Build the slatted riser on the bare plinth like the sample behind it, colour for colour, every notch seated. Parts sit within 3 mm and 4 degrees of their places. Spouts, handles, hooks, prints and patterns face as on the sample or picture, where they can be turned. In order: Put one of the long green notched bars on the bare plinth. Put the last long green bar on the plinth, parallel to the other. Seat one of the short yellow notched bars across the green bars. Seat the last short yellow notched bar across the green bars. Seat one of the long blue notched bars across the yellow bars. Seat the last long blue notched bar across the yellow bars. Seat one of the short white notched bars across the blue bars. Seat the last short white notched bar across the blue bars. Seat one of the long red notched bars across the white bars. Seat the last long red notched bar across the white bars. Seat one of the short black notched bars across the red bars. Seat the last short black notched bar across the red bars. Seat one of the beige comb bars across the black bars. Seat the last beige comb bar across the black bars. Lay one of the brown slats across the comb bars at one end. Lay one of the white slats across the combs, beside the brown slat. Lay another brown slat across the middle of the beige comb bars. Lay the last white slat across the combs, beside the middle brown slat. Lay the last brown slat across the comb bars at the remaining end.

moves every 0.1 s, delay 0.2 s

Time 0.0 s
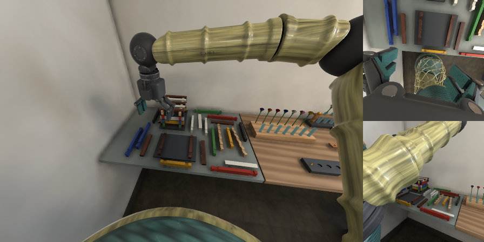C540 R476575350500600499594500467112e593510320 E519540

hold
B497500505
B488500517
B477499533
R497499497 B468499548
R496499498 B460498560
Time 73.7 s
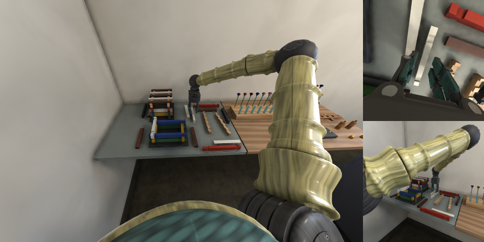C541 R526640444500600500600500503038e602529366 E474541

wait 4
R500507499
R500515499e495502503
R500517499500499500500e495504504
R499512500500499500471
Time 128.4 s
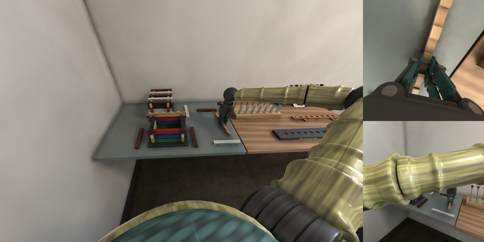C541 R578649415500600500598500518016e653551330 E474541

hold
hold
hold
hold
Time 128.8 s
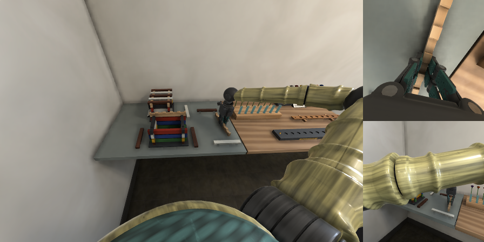C541 R579649416500600500598500518016e654551331 E474541

R499486499
R497472498
R491462496500505500500
R483459493500511500500
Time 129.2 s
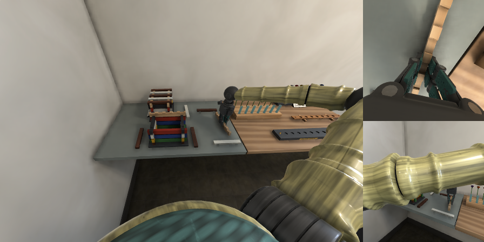C541 R578644415500600500598500518016e654551329 E474541

R475463489500515499500
R470468486499518499500
R467474486499518500500
R465477485500518501500
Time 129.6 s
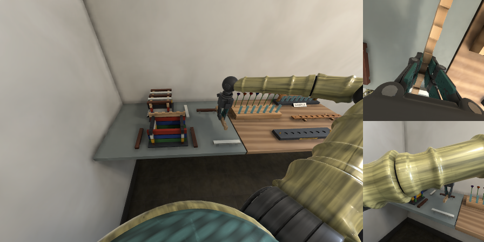C541 R568628411501600500600499497016e649540329 E474541

R465479485500518501500
R465481484500519501500
R466484485500519501500
R466486485500518501500
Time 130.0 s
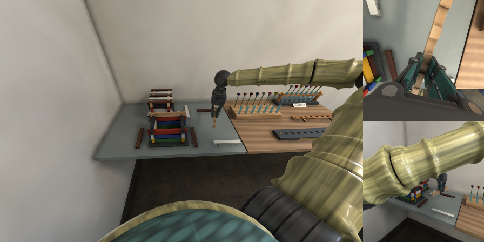C541 R554619405501600500595499469016e644528333 E474541

R464486484499518501500
R461485483500518501500
R461486484500518500500
R462488484500518500500
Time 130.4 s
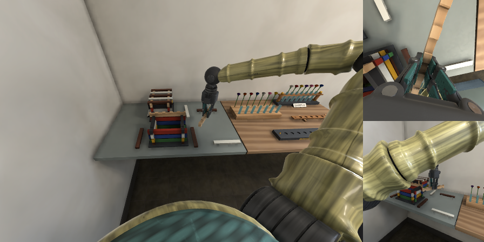C541 R539613399500600500583500444016e633516336 E474541

R462490484500518501500e468472506
R462490483500519501500e467472505
R461491482500519501500e465473505
R461492483500518501500e464475504
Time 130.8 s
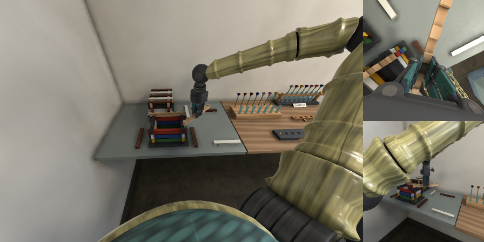C541 R522608392501600500565500424016e619503339 E474541

R460493483500518501500e462476504
R461494483499518501500e462477503
R461496483500518501500
R461498484500518501500
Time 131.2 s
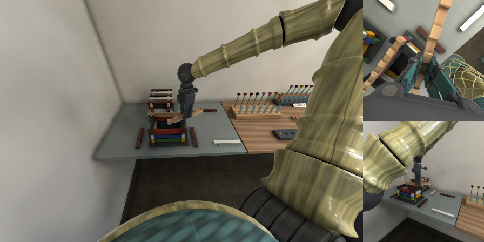C541 R505606384501600500541500409016e602492340 E474541

R461501483500518501500
R462504484500518501500
R468508487500515501500e460487501
R476511490500511501500e467492502
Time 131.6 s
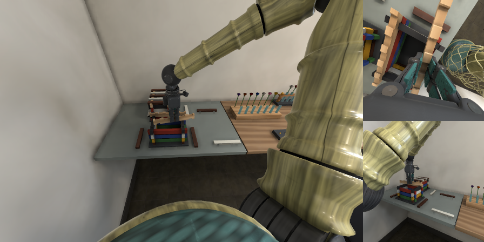C541 R489606377500600500515500401016e583483341 E474541

R487512494500507500500e479497503
R495510498e489501503
Re497501502
R499501500500500501500
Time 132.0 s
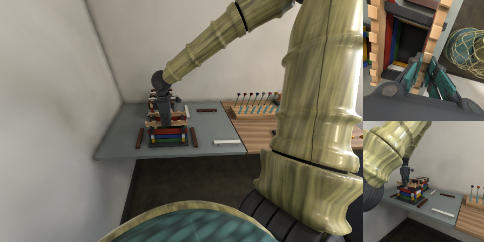C541 R482611375501600500504500400016e572481342 E474541

hold
R500500499
hold
hold
hold
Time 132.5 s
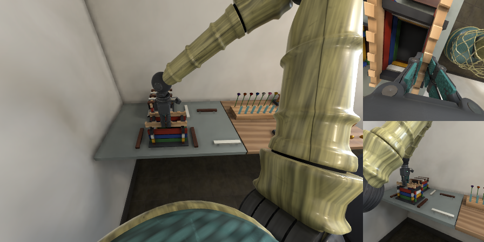C541 R482611375500600500503500400016e573481343 E474541

R501500500
hold
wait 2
R500503499
R501507499
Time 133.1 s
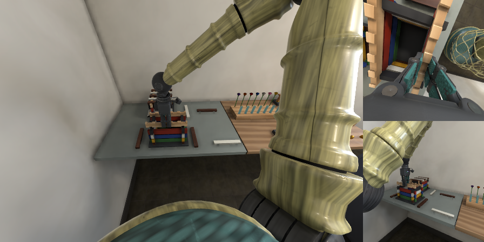C541 R482612375500600500503500400016e573481343 E474541

R501509500
R500509500
R500509499
R500508499
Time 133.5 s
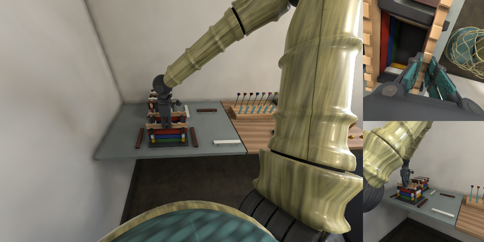C541 R482615375500600500504500400016e572483344 E474541

hold
hold
hold
R500501500500500500512
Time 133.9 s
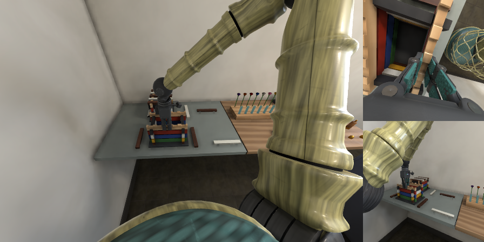C541 R482617374500600500503500400016e571483345 E474541

hold
hold
hold
R500493500
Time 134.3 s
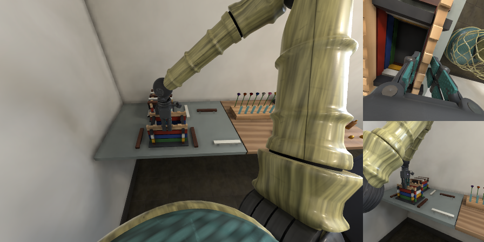C541 R483617374500600500503500400028e571483345 E474541

R501481502
R507472509500500500518e519495489
R517470520e527499490
R526477531e533506495
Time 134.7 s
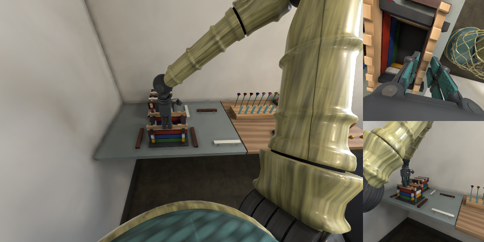C541 R484611376500600500503500400032e575482342 E474541

R532487538e532511500
R534495540e528514503
R534499541500501500500e525515505
R534503541
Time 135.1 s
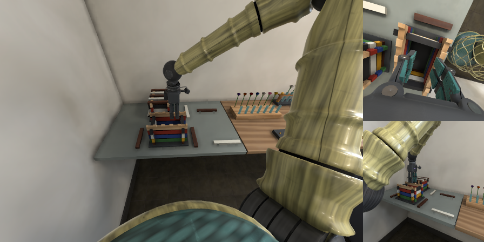C541 R497604391499600500504500400046e589486341 E474541

R534507541
R534509541
R534510541
R534512540e511516508
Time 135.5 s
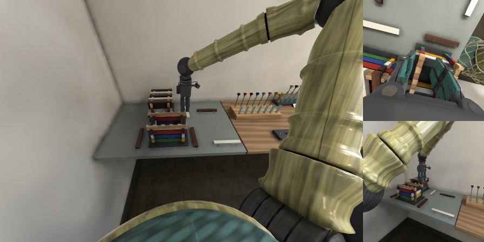C541 R512606409499600499503499400046e599494345 E474541

R533513539
R533514539501501499500
R533516539
R533518539
